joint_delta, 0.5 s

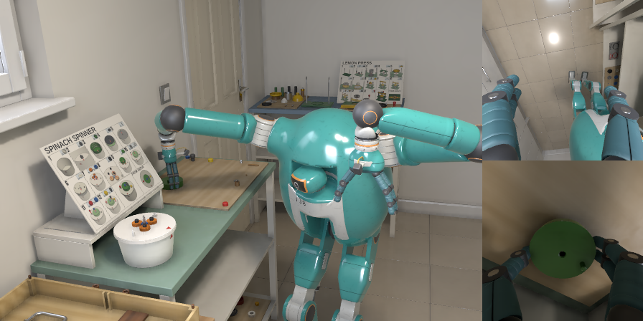R joints 118 63 114 105 78 68 -8, 106 -660 32, -1 -1 -100, 64 77 -2, 89, tips 0 -54 146, 12 52 147, -12 53 147. L joints 109 87 -57 117 -64 106 -28, 390 259 234, 0 0 -100, 0 -100 0, 126, tips 0 75 145, 12 -74 147, -12 -74 147. Torso joints 432. Base. Camera 1535 647 775, -78 -52 -33, -54 84 -5

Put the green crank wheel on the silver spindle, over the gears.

R573416410571457540347485t500512500i500493500m500490500 B500500500
